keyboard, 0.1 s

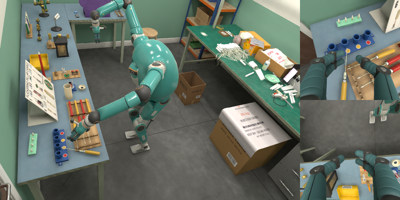R -328 975 1759, 4 99 14, 27 12 -95, 26, tips 0 -22 145, 12 21 146, -12 21 146. L -322 1120 828, -61 79 1, 7 4 100, 27, tips 0 23 145, 12 -21 147, -12 -22 146. Base. Camera 1260, 10 67 73, 99 -14 0

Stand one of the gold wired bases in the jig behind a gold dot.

B 7 2 -0.1
